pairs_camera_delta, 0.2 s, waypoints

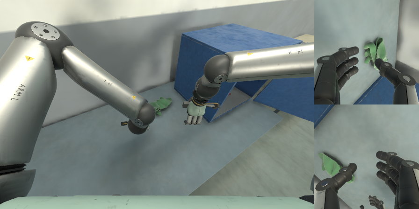R 169 62 574, 0 52 85, -1 85 -52, 39, tips 0 -29 145, 23 27 146, 0 27 146, -23 28 147. L -80 83 640, -5 5 100, -8 -100 4, 32, tips 0 25 145, 23 -24 147, 0 -24 147, -23 -24 147. Base. Head 0 48. Camera 680, 0 -67 -75

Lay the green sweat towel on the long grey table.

R: position x=+0 y=+0 z=+0 grip=-1 thumb thumb_x=+0 thumb_y=-1 thumb_z=+0 index index_x=+0 index_y=+0 index_z=+0 middle middle_x=+0 middle_y=+0 middle_z=+0 ring ring_x=+0 ring_y=+0 ring_z=+0 | L: position x=+32 y=-4 z=+33 rotation rx=+5.7 ry=-1.2 rz=-0.4 grip=+1 thumb thumb_x=+0 thumb_y=+0 thumb_z=+0 index index_x=+0 index_y=+0 index_z=+0 middle middle_x=+0 middle_y=+0 middle_z=+0 ring ring_x=+0 ring_y=+0 ring_z=+0 | base forward=+0 left=+0 turn_left=+0.0 | head pan=-0.1 tilt=-0.1
